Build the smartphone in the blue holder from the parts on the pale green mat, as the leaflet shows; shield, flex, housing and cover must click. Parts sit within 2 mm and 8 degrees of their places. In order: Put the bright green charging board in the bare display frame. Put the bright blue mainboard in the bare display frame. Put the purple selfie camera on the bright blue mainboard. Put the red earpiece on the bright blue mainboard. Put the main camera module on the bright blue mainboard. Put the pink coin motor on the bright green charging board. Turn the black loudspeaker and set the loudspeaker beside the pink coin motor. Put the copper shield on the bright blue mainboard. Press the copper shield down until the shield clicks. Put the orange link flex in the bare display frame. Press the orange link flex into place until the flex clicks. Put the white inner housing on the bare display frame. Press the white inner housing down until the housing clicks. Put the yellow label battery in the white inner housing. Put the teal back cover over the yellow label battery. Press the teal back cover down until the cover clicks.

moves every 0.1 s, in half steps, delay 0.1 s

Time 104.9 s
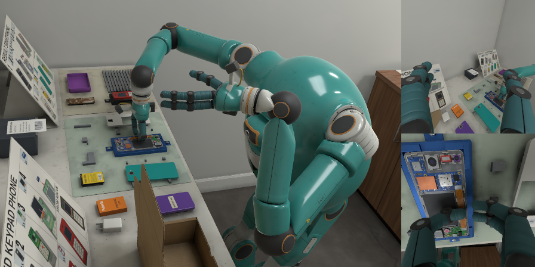C532 R468706563498600505470495595008t500488625i512514631m488514631e488641633 L501610472408507539539499592126t500575645i512426647m488426647e560678429

R499484508t500482512
R500478502t500484510
R500482502500500502500
R494486517496500512500t500496501
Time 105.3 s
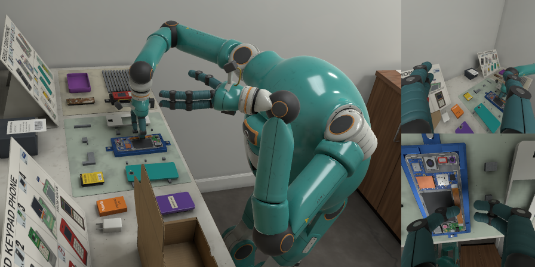C532 R468703565499600506471494595026t500474636i512517631m488517630e488639633 L500610473408508539540499592126t500575645i512426647m488426647e560678428

R485490538495500524500t500508494
R473494563493502533500t500511492
R466500584495502534500
R461502594498502518500
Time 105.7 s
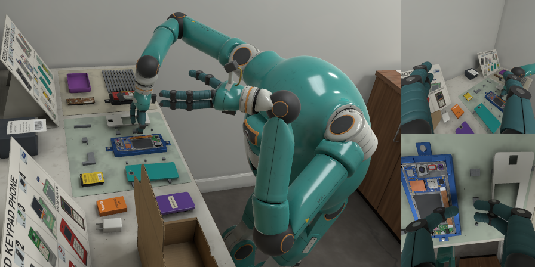C532 R464701573483598502473493596023t500477633i512517631m488517630e496631642 L500610473408508539540499592126t500575645i512426647m488426647e560677428

R457506593499502496500
R458510583500502472500t500501499
R465512564498502457500
R479514536494502467500
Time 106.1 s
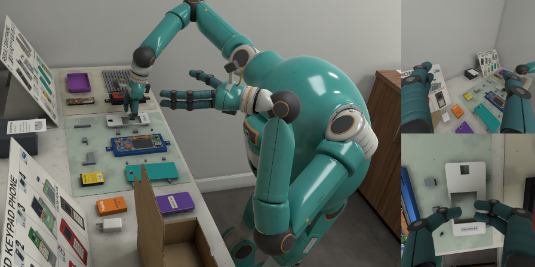C532 R455702592484599502474494596019t500481630i512517631m488517630e507619648 L500610473408507539540499592126t500575645i512426647m488426647e560677428

R492512515496500483500
R499506506
hold
hold
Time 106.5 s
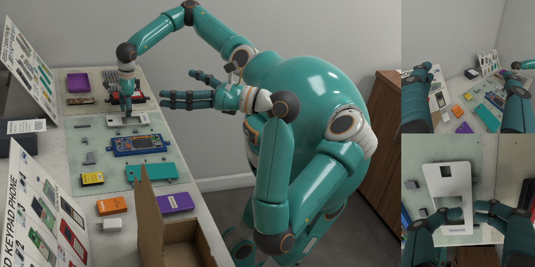C532 R453704597500600499474501597019t500482629i512517631m488517630e504623647 L500610473408508539539499592126t500575645i512426647m488426647e560677428

hold
hold
R500508498
R500514498
R500516498
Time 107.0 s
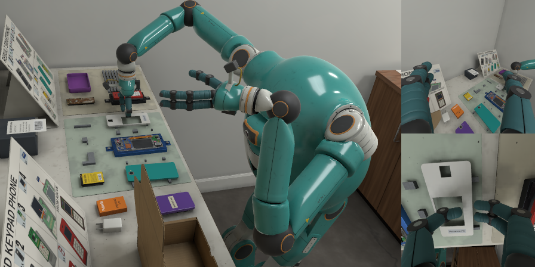C532 R453705597500600499474501597019t500482629i512517631m488517630e504623647 L500610473408508539539499592126t500575645i512426647m488426647e560677428

R500512500
R500506500
hold
hold
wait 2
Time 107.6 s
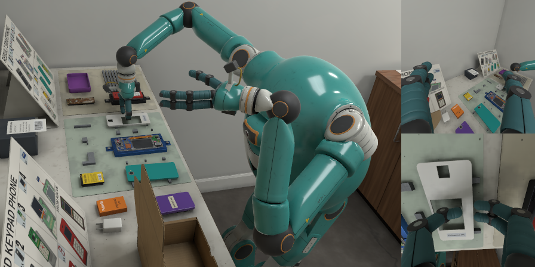C532 R453707597500600499474501597019t500482629i512517631m488517630e503624647 L500610473408508539539499592126t500575645i512426647m488426647e560677428

Rt500505500i500495500m500495500
hold
Ri500495500
Rt500501500i500498500
Rt500500499i500499499m500499499
Rt500502498i500497498m500498498
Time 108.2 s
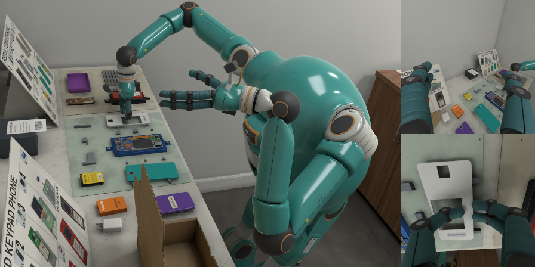C532 R453707597500600499474501597012t500485630i512514631m488514631e503624647 L500610473408508539539499592126t500575645i512426647m488426647e560678428

Ri500498498
Rt500503498i500497499m500497499
hold
Rt500503499
hold
R500488500
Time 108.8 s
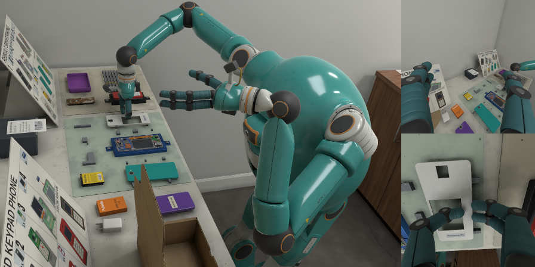C532 R453707597500600499474501597011t500485629i512513630m488513630e503624647 L500610473408508539539499592126t500575645i512426647m488426647e560678428

R500466500
R504454488503500510500
R514458470504500531500
R526468443501498538500
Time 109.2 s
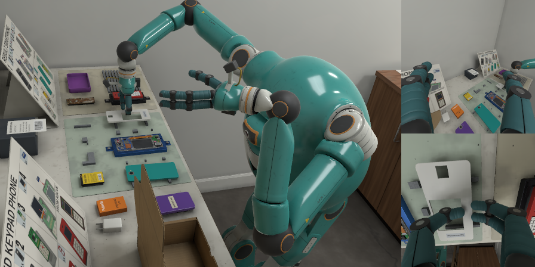C532 R453701596497600500474499597010t500486629i512512630m488512630e505621647 L500610473408508539539499592126t500575645i512426647m488426647e560678428

R536476416495496536500
R538486398493496519500
R537496394495498491500e436568469
R530508401498498471500e420582447
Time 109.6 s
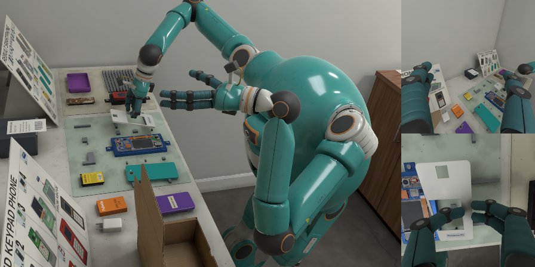C532 R460696579473596498473494596010t500486629i512512630m488512630e505620647 L500610473408507539539499592126t500575645i512426647m488426647e560678428

R523520416503498462500
R518528442505498466500
R512530469503498480500
R506522489
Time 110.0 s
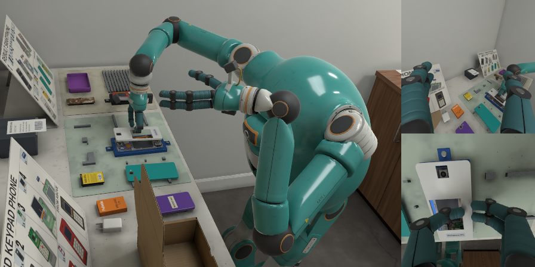C532 R466699561497600499471500596010t500486629i512512630m488512630e489637634 L500610472408508539539499592126t500575645i512426647m488426647e560677428

R502510498500500498500
hold
hold
hold
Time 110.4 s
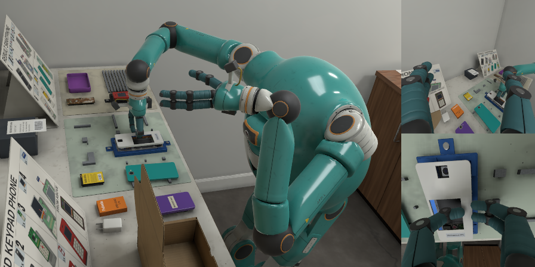C532 R467702560500600500471501596010t500486629i512512631m488513630e488640632 L500610473408508539539499592126t500575645i512426647m488426647e560677428

hold
R498508502500500502500
R498516502
R500516502
R500510500
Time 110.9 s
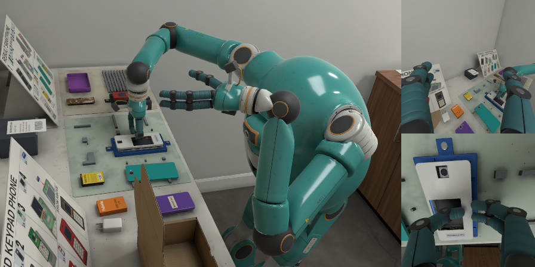C532 R466704560499600499471500596010t500486629i512512631m488513630e488640632 L500610473408508539539499592126t500575645i512426647m488426647e560678428

R500506500
hold
R500502500
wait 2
Rt500501499i500499499m500499500
Rt500493500i500507500m500507500
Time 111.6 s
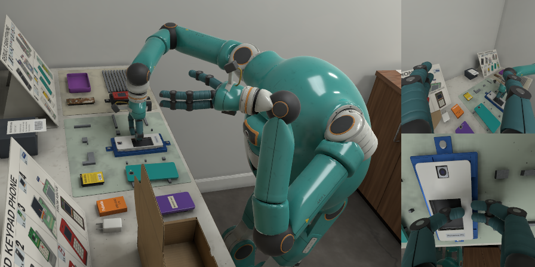C532 R466705560499600499471500596010t500486629i512512631m488513630e488641632 L500610473408508539539499592126t500575645i512426647m488426647e560678428

Rt500484501i500516501m500516501
Rt500482502i500519500m500519500
Rt500487501
Rm500507500
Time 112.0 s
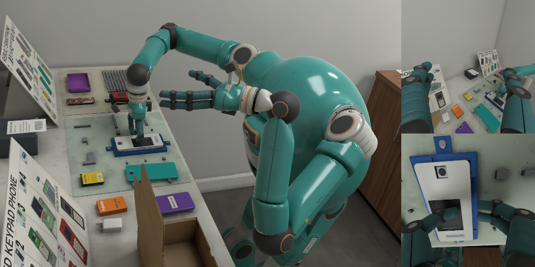C532 R466705560499600499471500596035t500473630i512525631m488525631e488641632 L500610473408508539539499592126t500575645i512426647m488426647e560678428

hold
Ri500501500
Rt500500499
hold
R500496500
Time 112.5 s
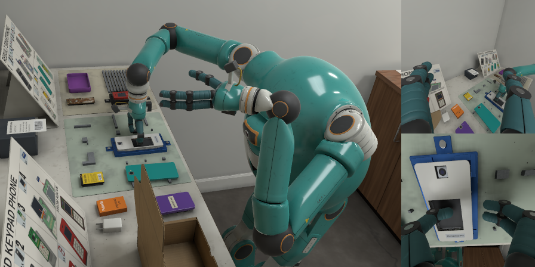C532 R466705560499600499471500596048t500467630i512532630m488532631e488641632 L500610473408508539539499592126t500575645i512426647m488426647e560678428

R500488500
R500482500
R500484500
R500490500
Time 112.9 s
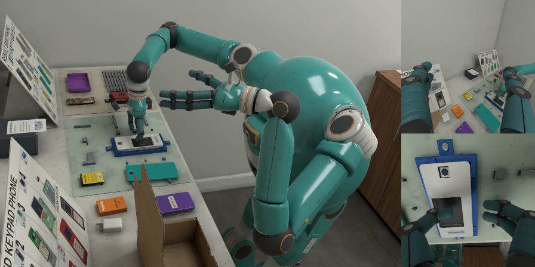C532 R466703560499600499471501596048t500467629i512532630m488532631e488640632 L500610473408508539539499592126t500575645i512426647m488426647e560678428

hold
hold
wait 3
R504502484
R511502467
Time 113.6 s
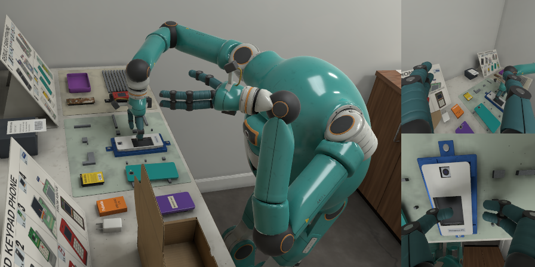C532 R466702560499600499471500596048t500467629i512532630m488532631e488639632 L500610473408508539539499592126t500575645i512426647m488426647e560678428

R512504459
R511506463500498498500
R507510479
R503512494
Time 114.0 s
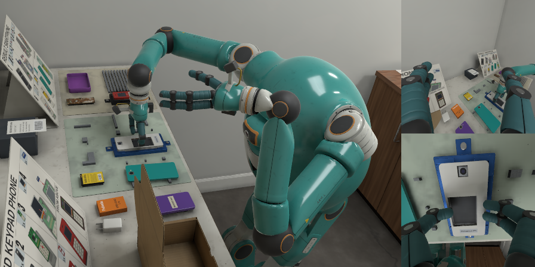C532 R469703553500600499470501595048t500467629i512532630m488532631e484644626 L500610472408508539539499592126t500575645i512426647m488426647e560678428

R500514500
R500514500
R500516500
R500520500t500500501i500500501
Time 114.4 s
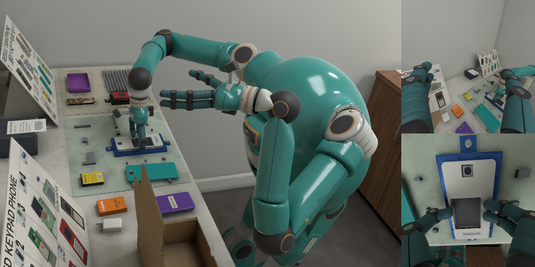C532 R469705552500600500470500595048t500467629i512532630m488532630e484645626 L500610473408508539539499592126t500575645i512426647m488426647e560677428

R500522500
R500524500i500500502
Rt500500502m500500502
Rm500500503
Ri500499503
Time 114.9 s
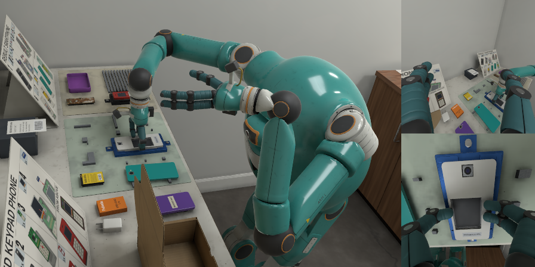C532 R469705552499600500470500595049t500467628i512533629m488533629e484645625 L500610473408508539539499592126t500575645i512426647m488426647e560678428

hold
Rt500500502m500499503
Rt500500503i500499504
R500520500m500499504
R500506500
R500492500
R500484498m500500502
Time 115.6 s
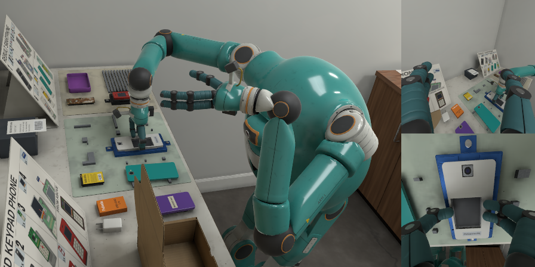C532 R469705552500600500470500595048t500467630i512532631m488532631e484645625 L500611473408508539539499592126t500575645i512426647m488426647e560678428

R499480496498500502500t500500499i500499500m500500499
R491484481494500513500i500500498m500500498
R477490461486500526500
R462496434475502547500t500500499i500501498
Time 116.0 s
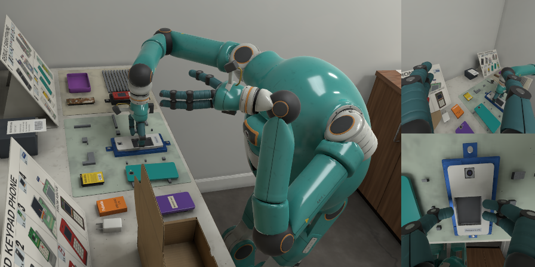C532 R468701550496600498470501595047t500467630i512531632m488532632e483644625 L500610473408508539539499592126t500575645i512426647m488426647e559677428

R451500413466502560500
R445500398470498544500e482536455
R440500395483498518500e470532423
R437502401499500492500
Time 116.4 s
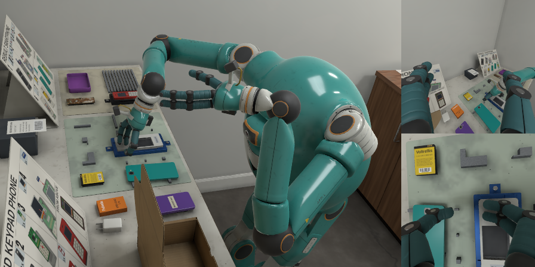C532 R457700532463590478469510594048t500467630i512532631m488532631e481649619 L500610473408508539539499592126t500575645i512426647m488426647e560677428

R443506414514500474500
R452506425519498466500
R462506438521500466500
R468508451520500468500
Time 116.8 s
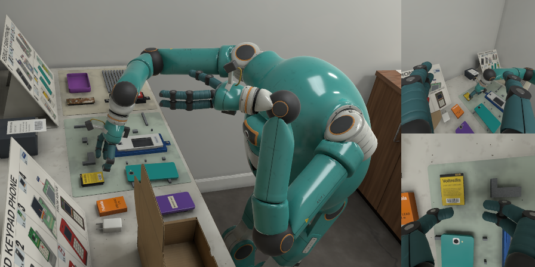C532 R445701513477596484470508595048t500467630i512532631m488532631e474652595 L500610473408508539539499592126t500575645i512426647m488426647e559677428

R473508460518500470500
R483510476513500480500
R491510489507500491500
R496508497
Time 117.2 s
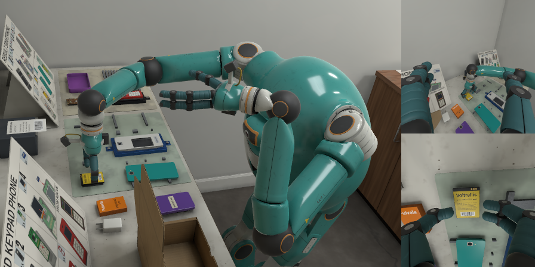C532 R441703504499600498470502595048t500467630i512532631m488532631e474650573 L500610472408508539539499592126t500575645i512426647m488426647e560677428

hold
R498502500
hold
hold
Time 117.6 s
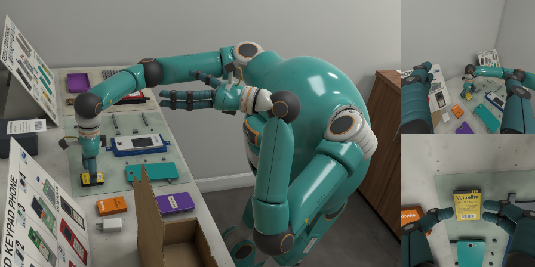C532 R440704504500600499470501595048t500467630i512532631m488532631e474650571 L500610473408508539539499592126t500575645i512426647m488426647e560677428

hold
R500508500
R500518500
R500518500
R500512500
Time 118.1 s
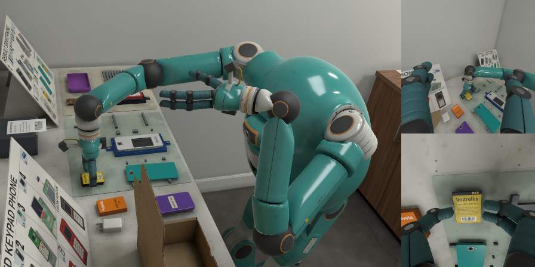C532 R440706504500600499470501595048t500467630i512532631m488532631e475651571 L500610473408508539539499592126t500575645i512426647m488426647e560678428

hold
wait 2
R500502500
hold
hold
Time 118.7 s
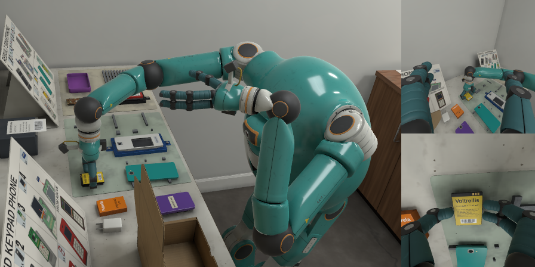C532 R440707504500600499470501595048t500467630i512532631m488532631e475652571 L500610473408508539539499592126t500575645i512426647m488426647e560677428

hold
Rt500504500i500495500m500496499
hold
Rt500499500i500495500m500495499
Rt500504499i500500499m500499499
